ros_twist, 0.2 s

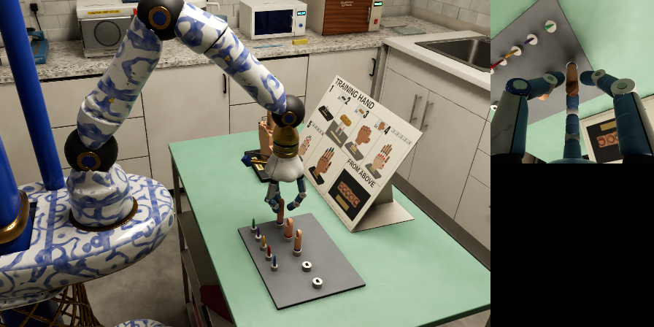R 482 -103 81, 0 1 -100, 86 52 1, 24, tips 0 -20 147, 18 10 147, -17 10 147. Base. Camera 133 -892 715, 26 82 -52, 95 -30 1

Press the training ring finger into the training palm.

twist: {linear: {x: 0.000, y: -0.001, z: -0.015}, angular: {x: 0.00, y: 0.00, z: 0.00}}
gripper: {position: 0.024}
thumb: {thumb_x: 0.000, thumb_y: 0.000, thumb_z: 0.000}
index: {index_x: 0.000, index_y: 0.000, index_z: 0.000}
middle: {middle_x: 0.000, middle_y: 0.000, middle_z: 0.000}
cmd_vel: {linear: {x: 0.000, y: 0.000}, angular: {z: 0.00}}
